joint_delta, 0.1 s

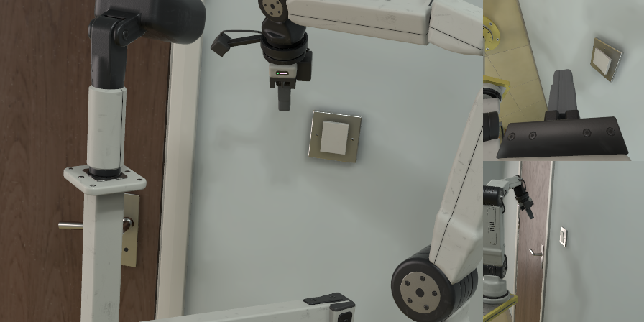R joints -19 -16 107 -26 79 152, 435 26 1329, 30 -34 -89, 69 -57 45, 0. Camera -530 783 1603, 78 -55 -29, -56 -83 8

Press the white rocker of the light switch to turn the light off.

R535504549417469477500
